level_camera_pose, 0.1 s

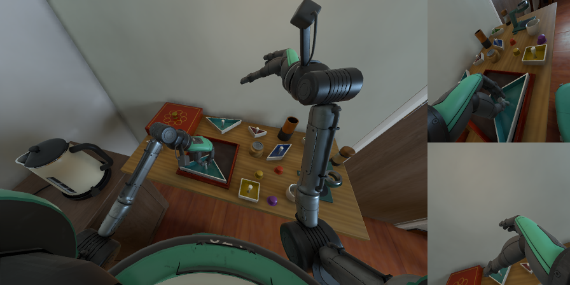R 120 178 413, -59 48 65, 66 -18 73, 96, tips 15 -12 123, 21 106 124, 4 106 125, -13 107 122, -28 104 102. L -36 479 297, 4 100 -6, -88 0 -48, 5, tips 15 -35 124, 24 -55 125, 6 -56 125, -10 -43 56, -22 -42 51. Base. Head 8 48. Camera 543, 0 77 64, 100 1 0
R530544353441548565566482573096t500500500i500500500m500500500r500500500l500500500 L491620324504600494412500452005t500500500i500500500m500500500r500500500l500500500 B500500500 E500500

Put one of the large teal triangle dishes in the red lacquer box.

L491621324504600494412500452000t502486495i498509497m500505498l500500501
